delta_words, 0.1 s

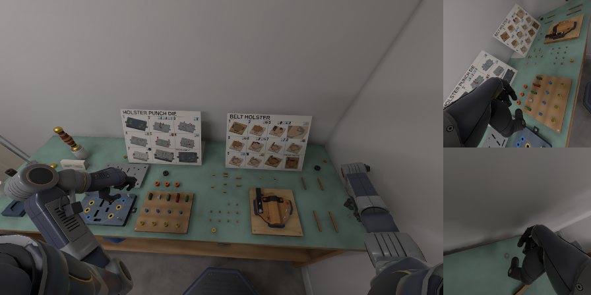R 578 727 267, 0 100 0, 64 0 -77, 13, tips 18 27 106, 18 67 108, 7 43 74, -10 40 66, -21 39 59. L -338 535 265, 0 100 0, -67 0 -74, 10, tips 17 -29 107, 18 -65 108, 6 -44 74, -10 -40 66, -22 -39 59. Base. Head 3 48. Camera 768, 0 74 67, 100 0 0

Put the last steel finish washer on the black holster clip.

R down 28 away 1 cw 2i500500500m500501499r500500500l501500500 L right 0 tipaway 0 open 1t500500500i500500500m500500499r500500499l500500500 E501500
